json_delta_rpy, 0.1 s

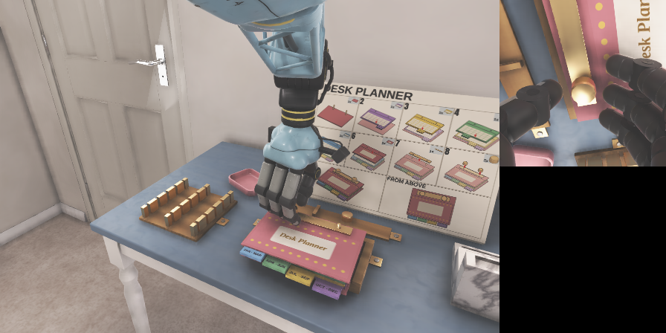R 770 -238 82, 0 0 -100, -100 8 0, 38, tips 0 -32 176, 30 29 178, 0 30 178, -30 29 178. Base. Camera 293 -522 450, 68 57 -46, 63 -77 -2

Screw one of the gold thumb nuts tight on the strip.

{"arm": {"grip": 0.26}}
